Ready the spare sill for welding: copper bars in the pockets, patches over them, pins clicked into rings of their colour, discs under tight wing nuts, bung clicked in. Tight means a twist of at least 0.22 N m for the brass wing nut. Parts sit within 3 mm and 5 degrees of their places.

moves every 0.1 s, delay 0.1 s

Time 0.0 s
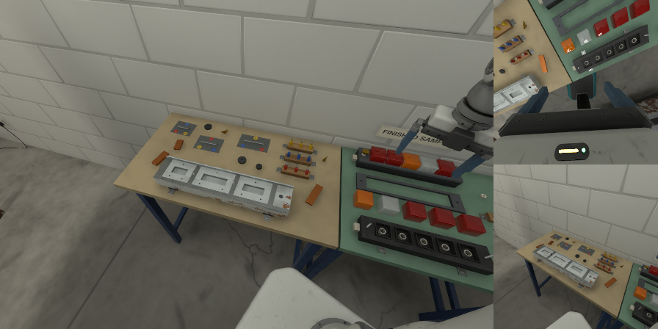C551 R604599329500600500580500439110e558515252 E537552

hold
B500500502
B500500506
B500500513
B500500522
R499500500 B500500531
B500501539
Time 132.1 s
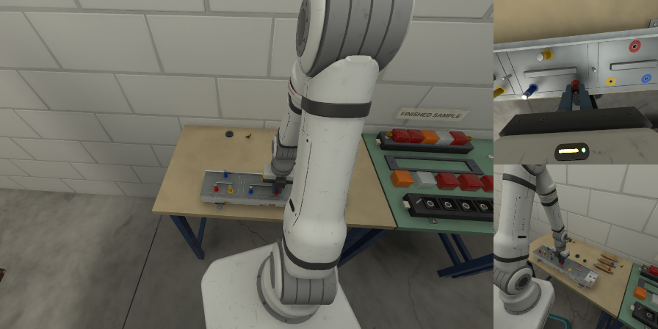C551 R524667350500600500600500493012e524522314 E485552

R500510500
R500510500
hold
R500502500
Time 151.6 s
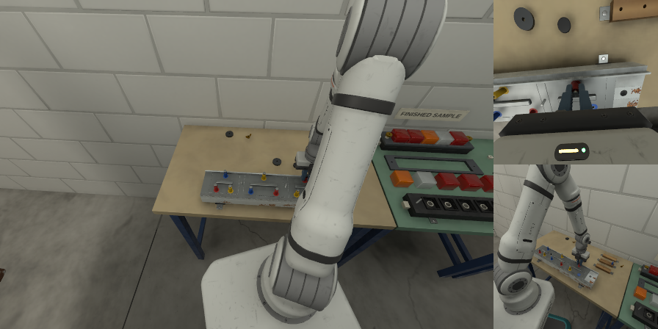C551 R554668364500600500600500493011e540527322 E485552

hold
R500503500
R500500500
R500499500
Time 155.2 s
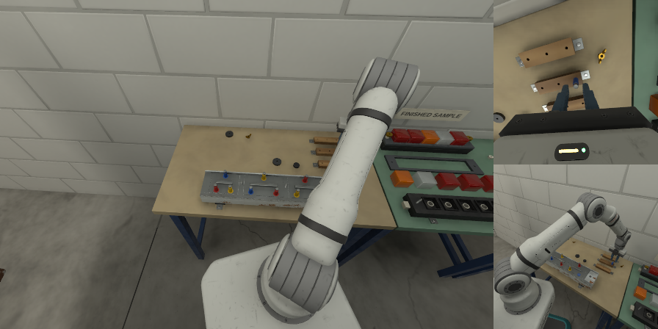C551 R605671413500600500597500475026e566560346 E485552

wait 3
R500509500
R500517500
R501519500
R501515500
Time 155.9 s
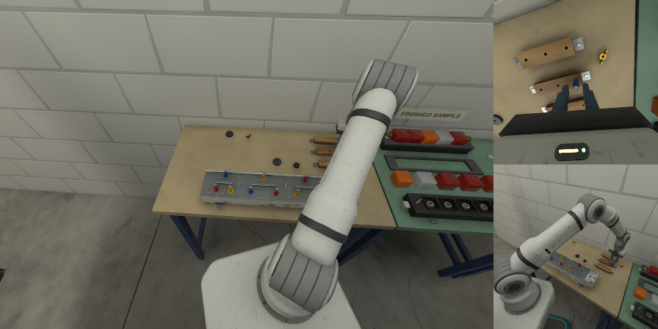C551 R605674413500600500597500475026e567562347 E485552

R500509499
R500505500
R500502500
R500501500
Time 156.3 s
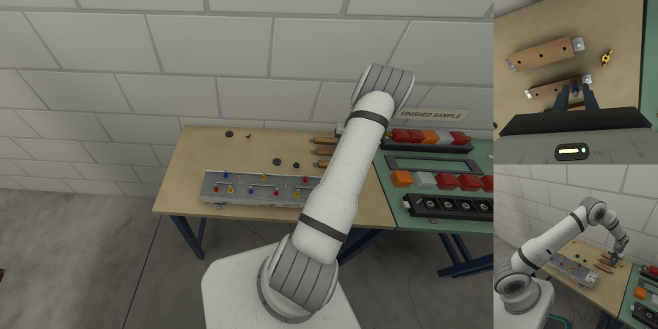C551 R605679413500600500597500475026e568564348 E485552

R500500499500500500474
hold
R500500500
hold
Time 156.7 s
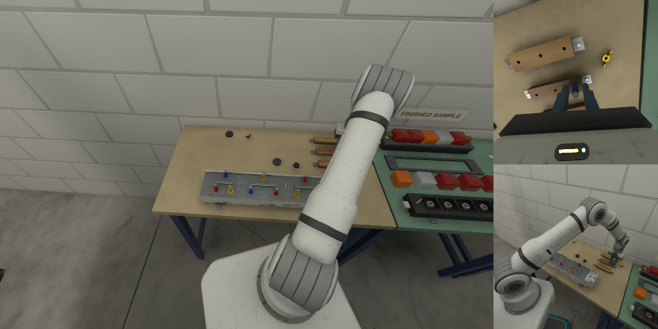C551 R605680412500600500597500475026e568564348 E485552

hold
hold
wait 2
R499491500
R499482498
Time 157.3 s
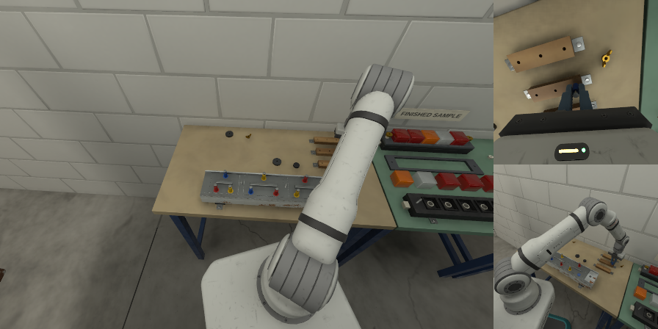C551 R605680413500600500597500475012e568564348 E485552

R496476493
R491477486500499500500
R483481475500498500500
R477484465500497500500
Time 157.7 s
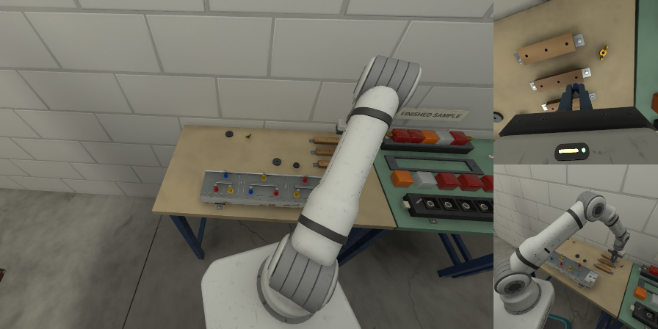C552 R603672410500600500597500476012e565557345 E485552

R473486459499497500500
R471486457499497500500
R471487456499496500500
R471487456500496501500
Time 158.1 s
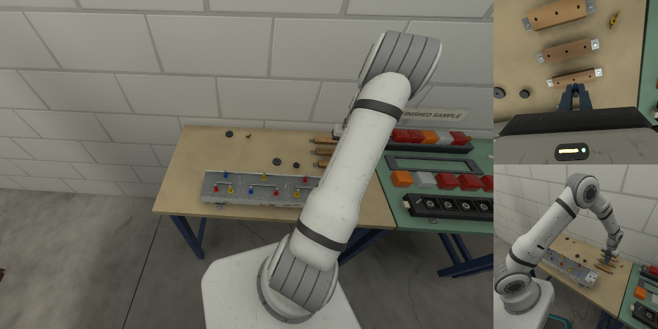C551 R594666397500600500598500479012e559543335 E485552

R472487456500497501500
R472487456499497500500
R471488456499497500500
R471491456500497500500
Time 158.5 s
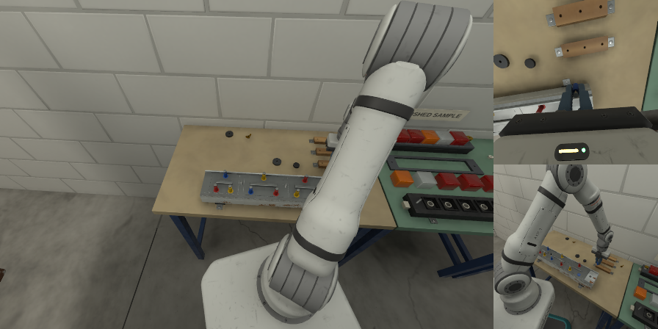C551 R582661378500600501599500484012e551531322 E485552

R471498456500497501500
R472503458499496501500
R475506463499496500500
R479507469500497500500
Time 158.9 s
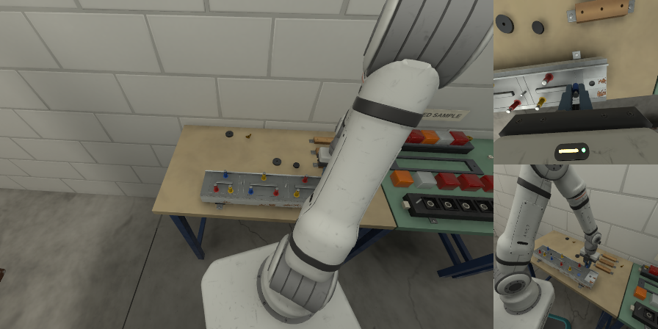C551 R569659358500600500599500490012e544523311 E485552

R486507478
R492507487
R496505494
hold
